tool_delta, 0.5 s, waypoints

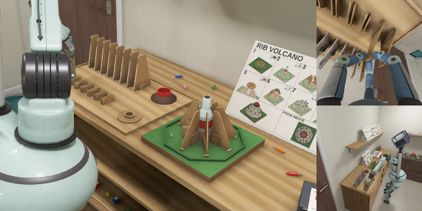R -367 637 1586, 29 91 30, -71 -1 71, 16, tips 0 -16 147, 14 8 147, -15 9 147. Base. Camera 1567, 1 49 87, 100 -3 0

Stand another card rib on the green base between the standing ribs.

R505499509500500500484t500505500i490495500m506497500 B500500500
